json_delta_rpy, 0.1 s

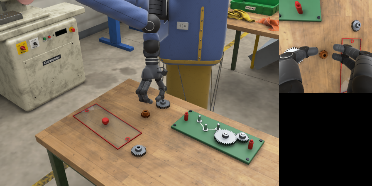R 643 -169 969, 41 6 -91, 73 -62 28, 40, tips 0 -32 159, 15 30 160, -15 31 161. Base. Camera 1773 -28 1754, -83 -15 -54, -15 99 -4

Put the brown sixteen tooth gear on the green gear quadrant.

{"arm": {"position": {"x": -4.5, "y": -11.0, "z": -4.8}, "rotation": {"roll": -0.5, "pitch": 1.2, "yaw": -0.1}}}
